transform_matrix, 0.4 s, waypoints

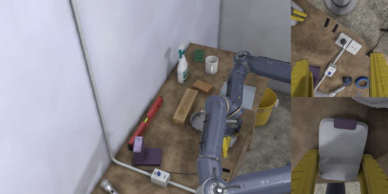R 413 -110 892, 3 -1 -100, -30 -95 0, 82. L 443 171 1197, 0 0 -100, -52 85 0, 110. Camera 299 1167 2478, 29 -65 -70, -94 -33 -9
right matrix: 0.954 -0.298 0.028 0.413 -0.298 -0.954 -0.008 -0.110 0.029 0.000 -1.000 0.892; gripper: 0.082
left matrix: -0.855 -0.519 0.000 0.443 -0.519 0.855 0.004 0.171 -0.002 0.003 -1.000 1.197; gripper: 0.110

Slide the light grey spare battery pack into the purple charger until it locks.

right matrix: 0.954 -0.299 0.028 0.413 -0.299 -0.954 -0.008 -0.110 0.029 -0.001 -1.000 0.892; gripper: 0.059
